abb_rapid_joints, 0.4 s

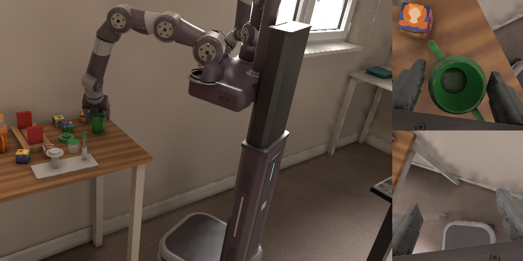R joints 32 -10 52 142 125 42 13, 287 -185 268, 56 29 -77, 21 -95 -21, 94. L joints 25 71 6 88 74 31 31, 508 276 74, 29 -40 -87, -82 -58 -1, 78. Torso joints 821. Base. Camera -596 1341 804, 45 -77 -45, -83 -55 12
T_ROB_R: MoveAbsJ [31.8,-9.8,52.5,142.2,125.2,42.0,13.0], vmax, fine, tool0;
T_ROB_R: g_MoveTo 94.0;
T_ROB_L: MoveAbsJ [24.8,70.9,5.6,87.6,73.6,30.5,30.8], vmax, fine, tool0;
T_ROB_L: g_MoveTo 78.1;
Set_torso [820.5];
Set_base [0.0,0.0,0.0];

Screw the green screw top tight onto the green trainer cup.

T_ROB_R: MoveAbsJ [29.7,-9.2,53.6,140.8,125.9,42.5,12.6], vmax, fine, tool0;
T_ROB_L: MoveAbsJ [24.9,69.6,5.7,88.7,73.3,30.6,30.9], vmax, fine, tool0;
Set_base [0.2,0.0,0.0];
